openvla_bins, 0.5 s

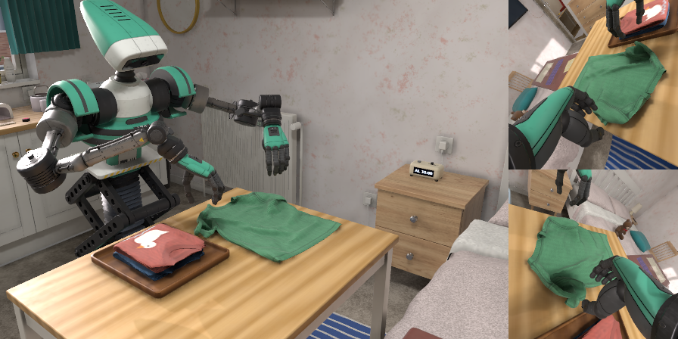R -141 79 1276, 2 95 31, 99 -6 11, 46, tips 15 16 124, 21 77 125, 4 78 125, -13 78 122, -28 80 109. L 51 -2 1484, 1 94 33, -13 -33 94, 36, tips 15 -21 124, 21 -72 125, 4 -73 125, -13 -73 121, -27 -75 110. Base. Camera 604, -2 -94 -33

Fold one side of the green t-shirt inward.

123 138 128 118 145 134 123 128 128 128 128 128 128 128 128 128 128 128 128 128 128 128 135 133 129 127 91 114 95 128 128 128 128 128 128 128 128 128 128 128 128 128 128 128 128 128 128
